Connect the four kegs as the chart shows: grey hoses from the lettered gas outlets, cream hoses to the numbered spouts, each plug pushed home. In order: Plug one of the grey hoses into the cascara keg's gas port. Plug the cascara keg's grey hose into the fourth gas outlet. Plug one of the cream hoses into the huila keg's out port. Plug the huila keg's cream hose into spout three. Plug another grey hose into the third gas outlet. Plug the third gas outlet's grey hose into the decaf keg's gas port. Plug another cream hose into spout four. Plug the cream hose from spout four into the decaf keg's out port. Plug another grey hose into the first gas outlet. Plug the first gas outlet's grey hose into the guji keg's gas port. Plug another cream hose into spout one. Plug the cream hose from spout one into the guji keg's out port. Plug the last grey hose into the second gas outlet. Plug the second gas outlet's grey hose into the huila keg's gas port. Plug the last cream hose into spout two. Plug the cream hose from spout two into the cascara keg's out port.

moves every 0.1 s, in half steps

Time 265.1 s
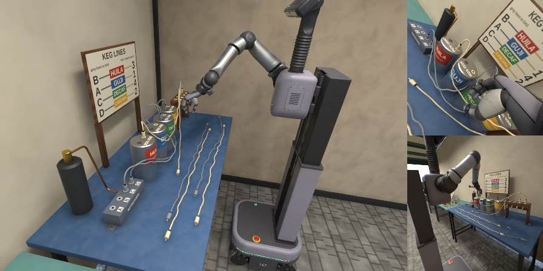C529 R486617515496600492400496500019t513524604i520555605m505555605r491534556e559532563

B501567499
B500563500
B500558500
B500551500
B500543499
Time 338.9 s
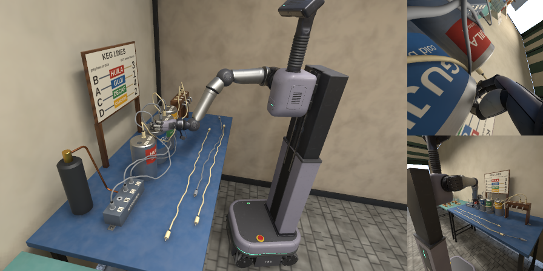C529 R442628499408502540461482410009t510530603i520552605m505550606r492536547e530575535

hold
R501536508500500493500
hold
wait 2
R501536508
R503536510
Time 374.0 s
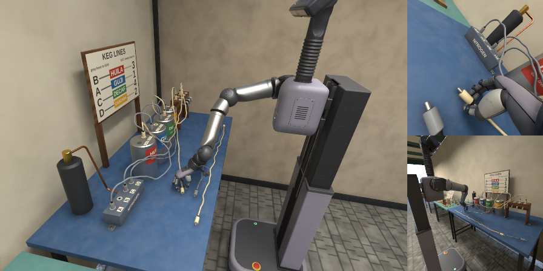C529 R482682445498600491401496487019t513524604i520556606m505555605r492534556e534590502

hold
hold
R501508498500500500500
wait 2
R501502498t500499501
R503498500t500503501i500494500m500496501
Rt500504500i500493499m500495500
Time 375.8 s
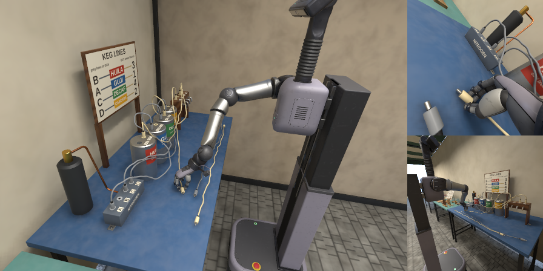C529 R483682445498600491401496487010t512527605i520550606m505547605r492534552e534590503

Rr500500498
Rr500500498
Rt502515495m500493497r500500498
Rr500500498
R501494498i498491497r500501498
R502486501t502516495
R502470504503498502500r500501499
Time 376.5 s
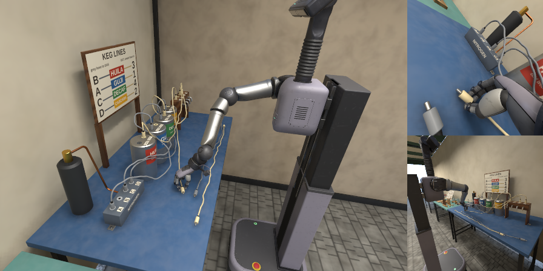C529 R483681445498600491401496487009t512527605i520550606m505547605r492535548e534589503

R503454512505496504500r500501499
R506434528511494509500t502517495
R511416544517490513500m499492496r500501499
R515400562524486518500t502517494i498490497
R518392572529484522500t502518494e503394555
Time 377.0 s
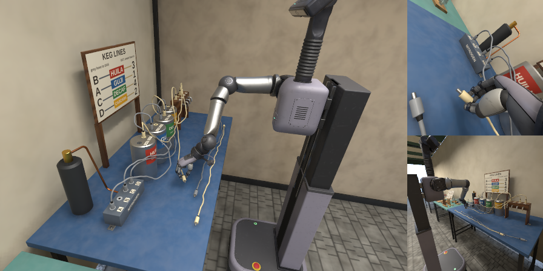C529 R484667452490600500402491480009t512527605i520550606m505548606r492536547e532577508

R520386579532482524500e511388554
R521386581532482524500e520390553
R519384583535480524500e528388549
R518384582535480524500
R511384581536478525500
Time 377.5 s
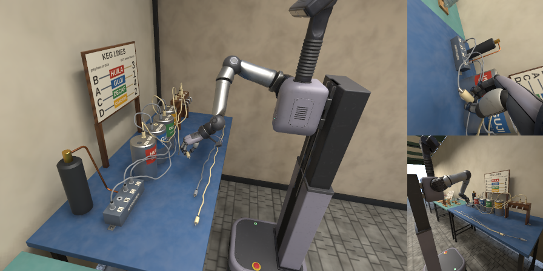C529 R487645469474595519408481465008t512528605i520550606m505547605r492536547e536556518

R500386578538476526500
R489386577539474528500
R476386575541472529500e558412532
R468386574541470529500e561420532
R464388573542470530500e563428533
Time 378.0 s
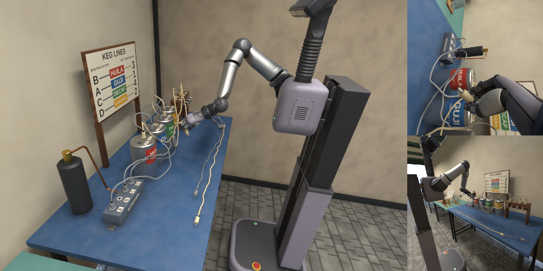C529 R483623484452581535421478444008t512528605i520550606m505547605r492536547e547537525

R464388573542470530500e564434534
R462388572542470530500e566442536
R461388574544470529500e568450540
R460390575544470529500e567460544
R455396571541470529500e559474545
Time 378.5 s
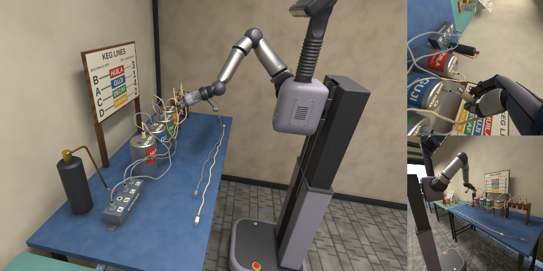C529 R476601499431558543438484423008t512528605i520550606m505547605r492536547e559526532

R448406568539472528500
R431428558536474525500
R412452546531478522500
R395476535527480518500
R386492526522484517500
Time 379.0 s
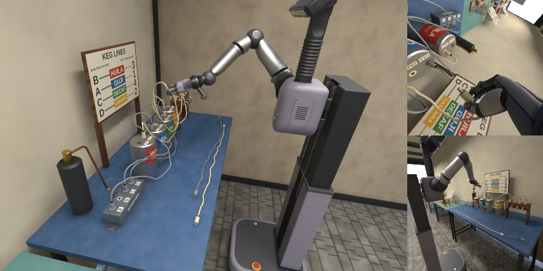C529 R460589509417537541453494412008t512528605i520550606m505547605r492536547e562527538

R390508522519486515500
R401524517516488512500
R427548512513492510500e446584514
R452568506508494506500e455580516
R478572503
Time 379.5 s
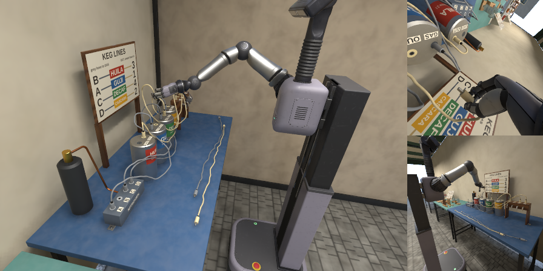C529 R444596513412528539460500409008t512528605i520550606m505547605r492536547e551541540

R490560500
R500538497
hold
R502506497
hold
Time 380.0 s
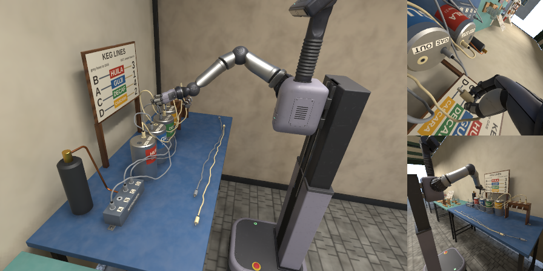C529 R443602513412527538460500408008t512528605i520550606m505547605r492536547e548547541

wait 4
R502496497
hold
hold
R501498496
hold
hold
hold
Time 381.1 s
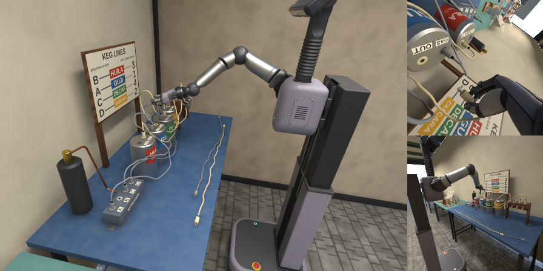C529 R443602513412528538460500408008t512528605i520550606m505547605r492536547e548547541

R504522498503500510500
R505548496503500520500
R507580498503500532500
R507596498502500540500
R510600497504500541500
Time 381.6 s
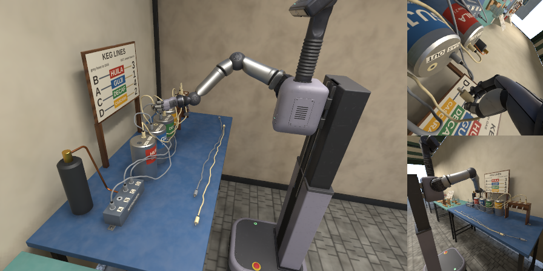C529 R443611513409515539460496408008t512528605i520550606m505547605r492536547e545557542

R511592496504500538500e476608492
R509568495
R506546495
R504526498
R502516497500500503500
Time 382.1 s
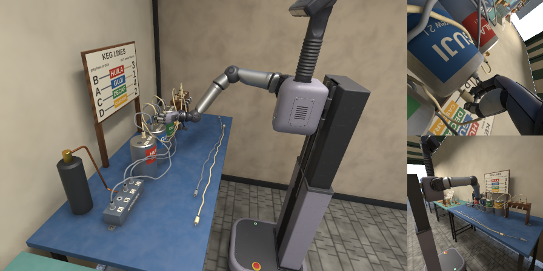C529 R444624513408500539461491408008t512528605i520550606m505547605r492536547e542572540

R502514497
R502512497
R501510498
R501508498
hold
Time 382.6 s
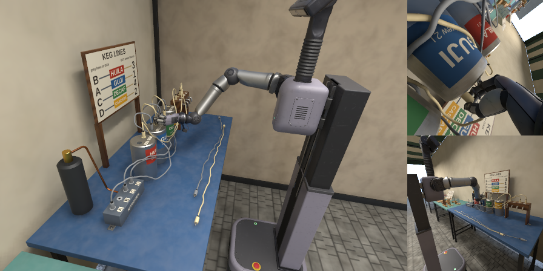C529 R444626512408499539461491408008t512528605i520550606m505547605r492536547e541574540

hold
hold
R502514501497500500500t503519493i498489496m500491496
R502524504493500502500t503520493
R504530505490500503500i498488496
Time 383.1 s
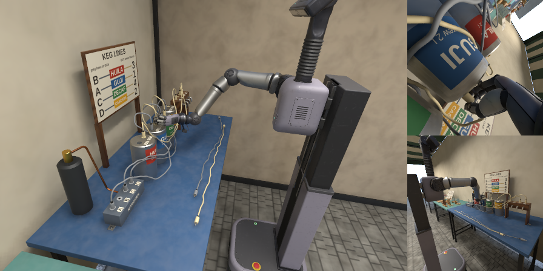C529 R444627513408498539461489408008t511528605i520550606m505547605r492536547e541575539

R504534508489500501500m500490495
R504534505492500501500
R502534504493500500500
R504536505
R502536507
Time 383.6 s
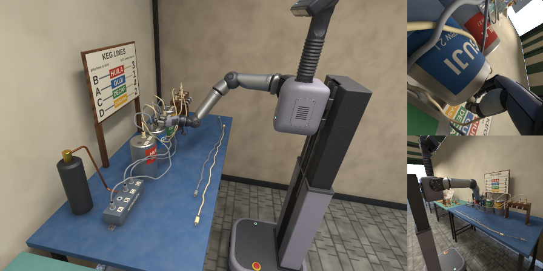C529 R444629513408497539462482409008t510530604i520550606m506549606r492536547e541579538

R504530508
R505528506499500494500
hold
R505528506
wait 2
R504512498507502490500
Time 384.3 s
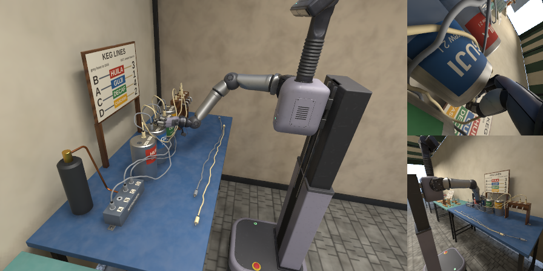C529 R444629513408496539462481409007t509531604i520551607m506550607r492536547e541580538

R503498492513502490500
R505490491514502488500
R503488492515500491500t505518493
Rt503512495i498491496m499493496r500499502
Rt502501498i499500498m499502498r500499504
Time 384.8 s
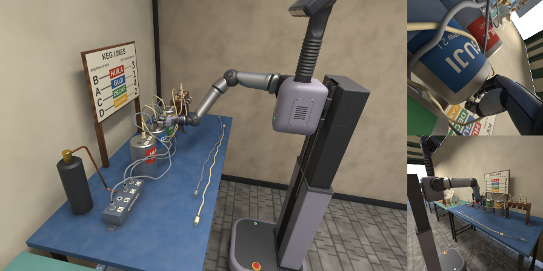C529 R444629513408499540461490409008t512529605i520550606m507548606r492536547e541575539

R505492496t501493500i500506499m499508499r500497506
R505492496t501492500i500507499m499509499r500498506
Rt500492501i500507500m499508501r500499505
Rt500496500i500503500m500503500
Rt500499500
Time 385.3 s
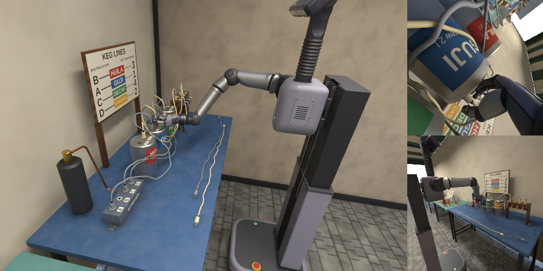C529 R445628513408499539461491408026t513520605i520558605m505558605r492533555e541574539

R502498497t500501500i500499500
R512498494
R523496490
R541488483
R553476477e515472524
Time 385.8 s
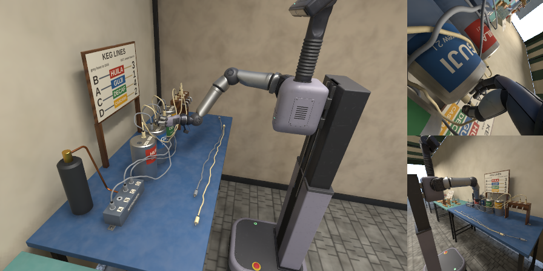C529 R447627511408499539461491408024t513521605i520558605m506558605r492533556e541573540

R568456471e523454533
R574436469e528446536
R570432471
R557438475
R538458484
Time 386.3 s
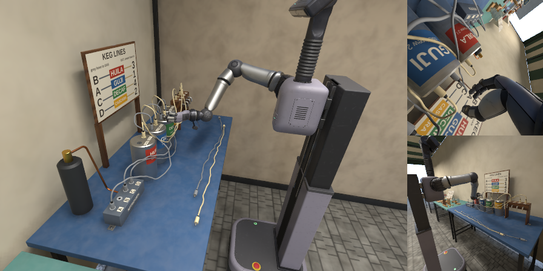C529 R459617506408499539461491408024t513521605i520557605m506558605r492533556e546564546

hold
hold
hold
hold
hold
R506498492495502494500t500503499i500499500
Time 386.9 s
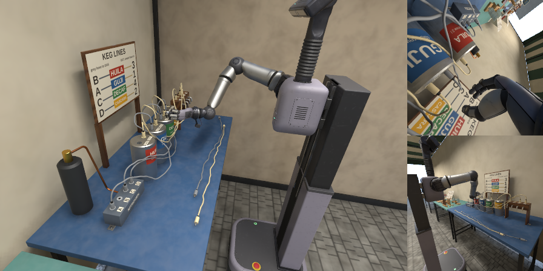C529 R462615505408499539461491408024t513521605i520557605m506558605r492533556e547561547

R513496487488504483500t500509498i499496499m500497499r500501499
R523494477476506466500t500503500i500499500m500499500r500501500
R532492469465510453500t501507498i500497499m500497499r500500499
R539492462457512441500t500497501i500500501m500499501r500500501
R543492457452514435500t500503499i500498500m500498500r500500499e523446503
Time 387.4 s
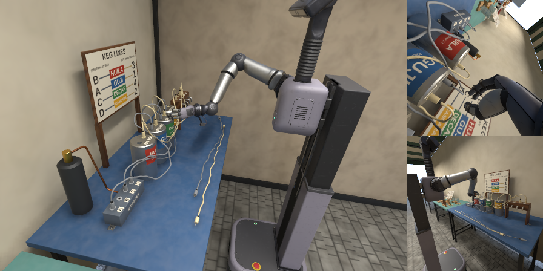C529 R466615502412524542454485412015t513528603i520554605m506555604r492534555e549556547

R543490457448514430500t499496501i500501500m500500501r500500501e524444501
R544492456446514429500
R544492459446514429500i500501500
R544492459446514429500
R543492457446518429500
